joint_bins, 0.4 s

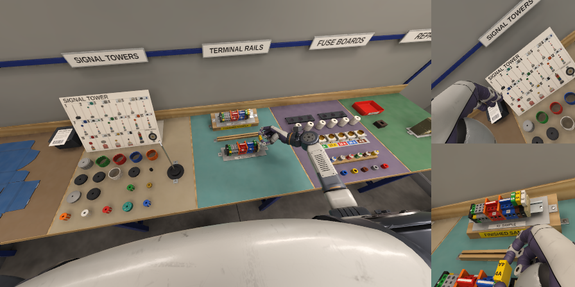R joints 4 34 3 82 92 -57 -4, 538 -300 108, 4 83 -56, 100 -4 0, 14, tips 17 26 106, 18 65 108, 6 44 68, -10 41 61, -22 40 55. L joints -44 83 90 108 92 -99 12, 378 506 522, 0 0 -100, -100 0 0, 96, tips 15 12 123, 21 -106 124, 4 -106 125, -13 -107 122, -28 -104 102. Torso joints 821. Base. Head -9 54. Camera 122 -11 703, 58 -9 -81, -15 -99 0

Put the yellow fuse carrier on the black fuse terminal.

135 119 126 105 139 121 106 30 128 128 128 128 128 128 128 128 128 128 128 128 128 128 128 128 128 128 128 128 128 128 255 128 128 128 128 128 128 128 128 128 128 128 128 128 128 128 128 128 128 128 128 128
